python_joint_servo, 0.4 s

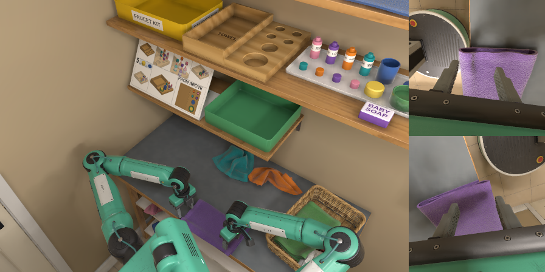R joints 119 18 -108 123 -68 64 15, 379 10 79, -5 8 -100, -98 16 7, 59. L joints 100 67 -89 138 -78 90 -28, 379 253 77, -3 -7 -100, 99 -16 -2, 58. Torso joints 491. Base. Camera -182 -349 1362, 54 45 -71, 62 -79 -4
right.servo_j([2.076, 0.315, -1.879, 2.150, -1.179, 1.121, 0.270])
right.gripper.move(0.059)
left.servo_j([1.737, 1.165, -1.560, 2.401, -1.354, 1.576, -0.483])
left.gripper.move(0.058)
torso.move(0.491)
base.move(0.000, 0.000, 0.000)

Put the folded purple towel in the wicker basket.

right.servo_j([2.116, 0.336, -1.916, 2.146, -1.167, 1.076, 0.513])
right.gripper.move(0.062)
left.servo_j([1.735, 1.181, -1.549, 2.374, -1.362, 1.568, -0.806])
left.gripper.move(0.061)
